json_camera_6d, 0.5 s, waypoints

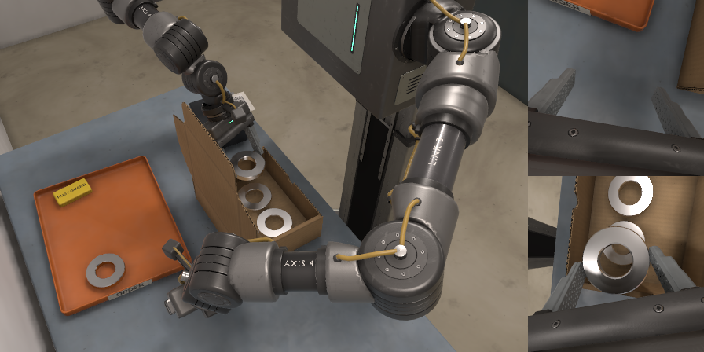R -42 -33 1145, 37 80 47, -64 59 -49, 80. L -125 218 964, -23 27 94, 85 -41 33, 96. Base. Camera 1805, -2 -65 -76
{"right": {"position": [-0.042, -0.033, 1.145], "rotation": [0.675, 0.117, -0.728, -0.636, 0.592, -0.495], "gripper": 0.080}, "left": {"position": [-0.125, 0.218, 0.964], "rotation": [-0.470, -0.872, 0.137, 0.853, -0.408, 0.327], "gripper": 0.096}, "base": [0.000, 0.000, 0.000]}

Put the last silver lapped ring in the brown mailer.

{"right": {"position": [-0.027, -0.015, 1.128], "rotation": [0.612, 0.164, -0.773, -0.712, 0.540, -0.449], "gripper": 0.068}, "left": {"position": [-0.256, 0.178, 1.003], "rotation": [-0.730, -0.684, -0.017, 0.576, -0.628, 0.523], "gripper": 0.096}, "base": [0.000, 0.000, 0.000]}
